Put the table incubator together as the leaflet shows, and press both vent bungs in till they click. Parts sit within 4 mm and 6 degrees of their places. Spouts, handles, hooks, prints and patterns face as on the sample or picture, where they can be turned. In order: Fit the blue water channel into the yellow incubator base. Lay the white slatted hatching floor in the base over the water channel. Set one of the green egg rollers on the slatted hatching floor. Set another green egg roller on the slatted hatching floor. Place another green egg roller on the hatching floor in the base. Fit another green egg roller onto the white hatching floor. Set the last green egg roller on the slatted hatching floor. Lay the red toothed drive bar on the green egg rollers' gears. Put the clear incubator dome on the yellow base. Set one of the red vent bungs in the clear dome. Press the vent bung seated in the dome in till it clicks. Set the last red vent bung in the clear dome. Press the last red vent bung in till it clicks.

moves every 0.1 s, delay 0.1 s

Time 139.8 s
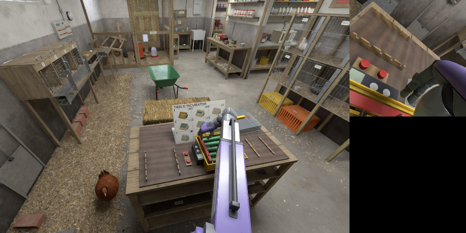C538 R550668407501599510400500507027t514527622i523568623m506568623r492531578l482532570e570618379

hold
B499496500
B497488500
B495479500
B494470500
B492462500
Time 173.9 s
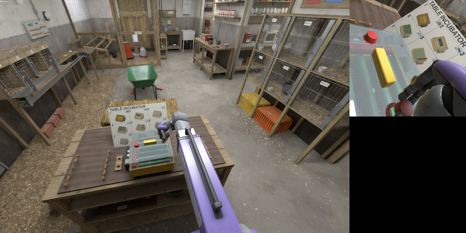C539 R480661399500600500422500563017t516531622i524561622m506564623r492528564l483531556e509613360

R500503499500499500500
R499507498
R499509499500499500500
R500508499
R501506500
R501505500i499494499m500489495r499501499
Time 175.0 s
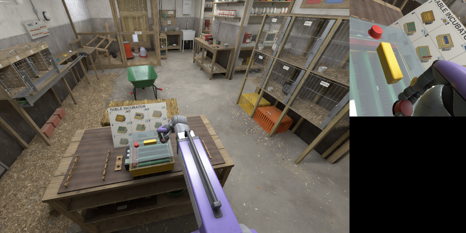C539 R479666398500600500421500562017t516530622i524561623m507564623r492529564l483531556e509617360

R501498500t500504499i500499500m500497499
Rt500499500i500501500m500501500r499500500
Rr499500500
Ri500501500m500501500r500500499
R500498499t500499500i500501500m500501500r500500499
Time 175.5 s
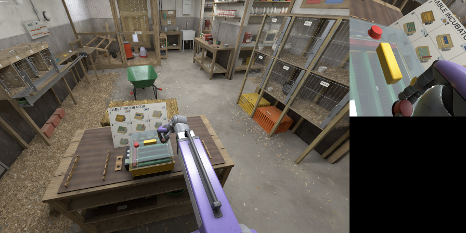C539 R479665398500600500421500562021t516528622i524562623m507566623r491529565l483531556e509617360

R500493499t500497500i500503501m500503500
R500489500t500493500i500509500m500506500r500500503l500499504
R497490504t500495500i500509500r500499505l500500505
R493492508t500498500i500506500m500502500r500502509l500500506
R491496510r500502507l500500506
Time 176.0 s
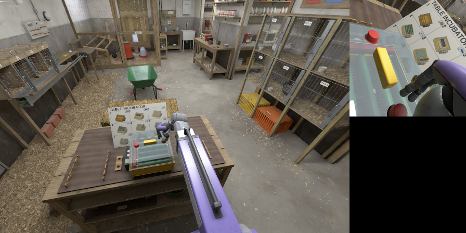C539 R478662400500600500421500562034t515523622i524571624m507572623r492528569l482531560e508614360

R491499509r499503507l500501509
R495500506l500502507
Rr500501503
Rl500501502
hold
R500500499i499499500l500500501
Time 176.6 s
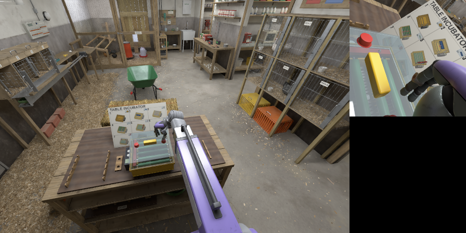C539 R475661403500600500421500562034t515523622i524572623m507571623r492532578l482532570e505613364

R500502499
R501504500
R501505500
R501506500t499500500
R501508500
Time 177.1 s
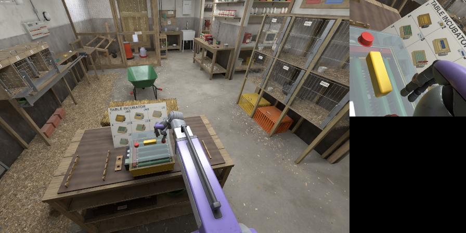C539 R474663403500600500421500562033t516524622i523571623m507571623r492532578l482532570e505614365

R501510500
R500512501
R500514501
R500516502t499498503
R500501502500500500500
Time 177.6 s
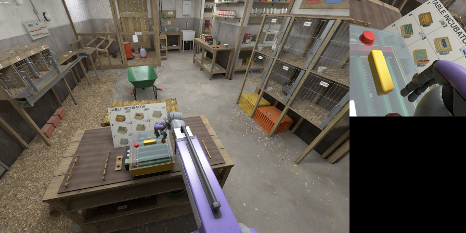C538 R475663403501600499422501562031t515525620i523571623m507571623r492532578l482532570e504615366

Rt499497504
R500502501501500502500
Rt498498502
Rt499497501
hold
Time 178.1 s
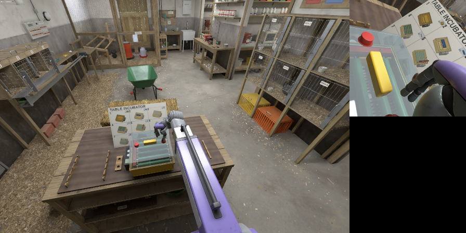C538 R475662403501600498422502562032t515524623i523571623m507571623r492532578l482532570e505614365

Rt499497500
hold
R501498500501500501500t499497500
R501491500
R502476499t499499500
R504463497t500501500
R510459492t501502499
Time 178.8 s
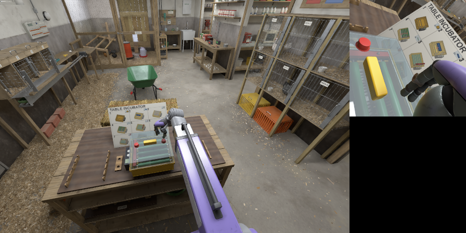C539 R475656402500600499422500562034t514522623i523571623m507571623r492532578l482532570e505610364

R516463487
R517473487
R513483490
R508492494
hold
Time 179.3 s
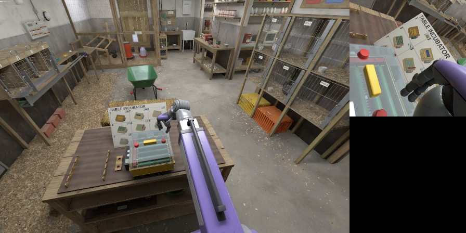C539 R481641397500600500422500562032t515524622i523571623m507571623r492532578l482532570e510598360

hold
hold
hold
hold
hold
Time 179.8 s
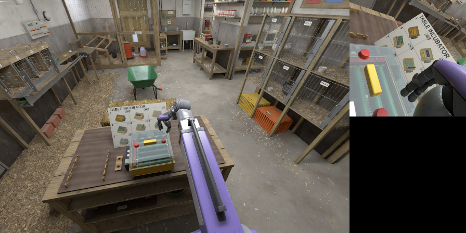C539 R482641397500600499422500562032t515524622i523571623m507571623r492532578l482532570e511597359

hold
hold
hold
hold
hold
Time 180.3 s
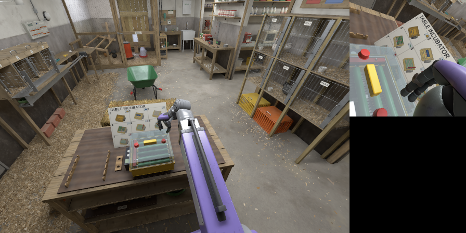C539 R482641397500600499422500562032t515524622i523571623m507571623r492532578l482532570e511597359

done
